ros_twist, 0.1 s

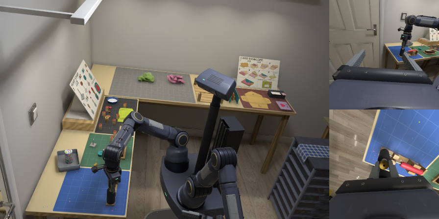R 500 111 124, 0 0 -100, 28 -96 0, 26. L 254 474 257, 88 -48 -7, -48 -88 -4, 110. Base. Camera 637 1183 1285, -27 -81 -53, -96 24 12

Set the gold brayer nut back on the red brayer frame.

right_twist: {linear: {x: 0.000, y: 0.001, z: -0.012}, angular: {x: 0.00, y: 0.00, z: 0.00}}
right_gripper: {position: 0.000}
left_twist: {linear: {x: 0.000, y: 0.000, z: 0.000}, angular: {x: 0.00, y: 0.00, z: 0.00}}
left_gripper: {position: 0.110}
cmd_vel: {linear: {x: 0.000, y: 0.000}, angular: {z: 0.00}}
